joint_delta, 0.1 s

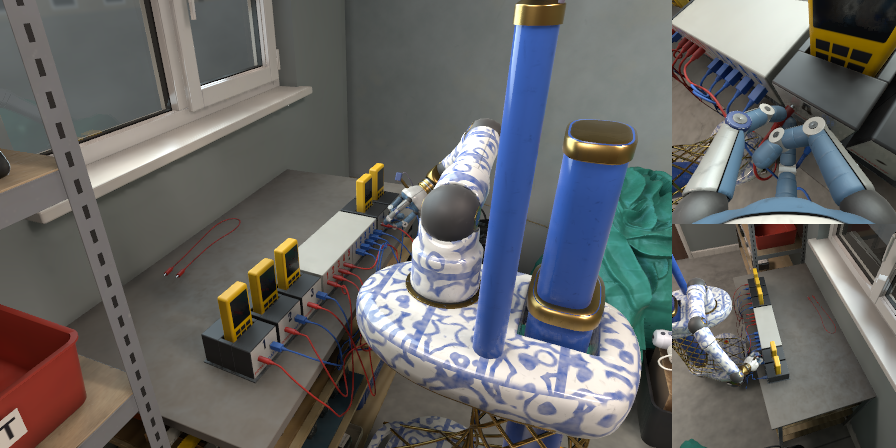R joints 92 76 31 64 16 78 7, 346 -404 815, 56 64 -53, 25 -74 -62, 11, tips 0 -5 143, -18 -11 95, -8 13 147. Torso joints 528. Base. Camera -129 816 1501, 42 -78 -47, -89 -46 -4

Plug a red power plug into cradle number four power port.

R496503504498502498497501t500517488i500500500m512478489 B500500500
